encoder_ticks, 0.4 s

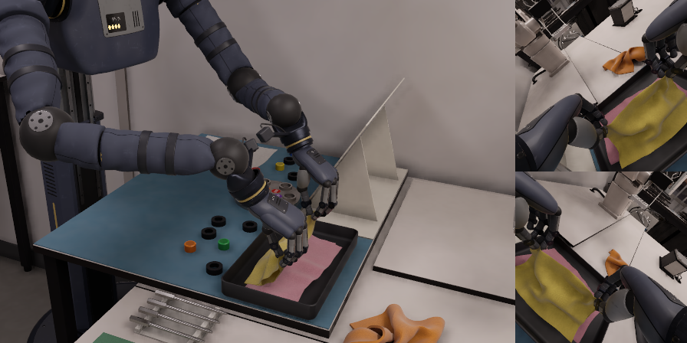R joints 47 26 -55 69 50 -52 12, 646 -133 86, -8 9 -99, 92 39 -4, 0, tips 15 41 122, 21 54 124, 4 56 124, -13 52 121, -27 54 109. L joints 36 9 -45 78 10 -71 47, 611 36 87, -4 -9 -99, -100 -3 4, 0, tips 15 -43 122, 21 -57 125, 4 -56 124, -13 -52 122, -28 -54 109. Torso joints 770. Base. Camera 1121 -927 670, -51 75 -41, 82 57 2
2585,2344,1427,2835,2621,1455,2179,0,15,41,122,21,54,124,4,56,124,-13,52,121,-27,54,109,2459,2149,1538,2938,2164,1240,2578,0,15,-43,122,21,-57,125,4,-56,124,-13,-52,122,-28,-54,109,770,0,0,2048

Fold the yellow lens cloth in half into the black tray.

2594,2321,1424,2785,2630,1465,2155,0,16,45,121,21,49,123,4,55,124,-13,52,121,-27,54,109,2464,2142,1539,2902,2164,1268,2572,0,16,-48,121,20,-52,123,4,-55,124,-13,-52,122,-28,-55,109,770,0,0,2048
